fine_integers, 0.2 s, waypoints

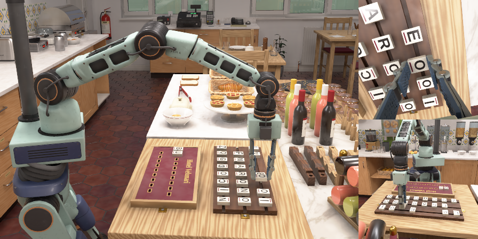R 631 -258 54, 0 0 -100, 96 -30 0, 35. Base. Camera 131 -1329 629, 21 92 -33, 97 -22 -1
63082,-25800,5391,25261,18632,-60,3473,0,0,0

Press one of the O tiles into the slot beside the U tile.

61819,-24514,6991,25276,18637,-75,2591,-3,-4,0
